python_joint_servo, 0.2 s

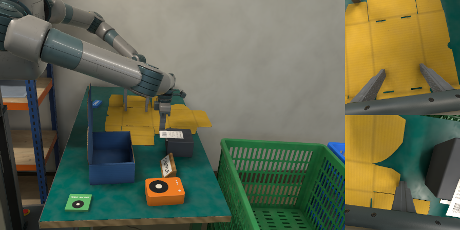R joints 71 2 -101 70 -105 74 -104, 606 70 14, 0 -1 -100, -8 -100 1, 0. L joints 64 61 -96 102 85 -55 -56, 507 329 18, -2 -29 -96, -100 7 0, 99. Torso joints 810. Base. Camera 358 -1138 695, 21 88 -43, 98 -19 9
right.servo_j([1.236, 0.037, -1.755, 1.220, -1.830, 1.288, -1.810])
right.gripper.move(0.000)
left.servo_j([1.112, 1.068, -1.671, 1.787, 1.487, -0.952, -0.972])
left.gripper.move(0.099)
torso.move(0.810)
base.move(0.000, 0.000, 0.000)

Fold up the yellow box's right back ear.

right.servo_j([1.248, 0.037, -1.748, 1.231, -1.824, 1.296, -1.804])
left.servo_j([1.106, 1.065, -1.674, 1.781, 1.485, -0.945, -0.974])
left.gripper.move(0.100)
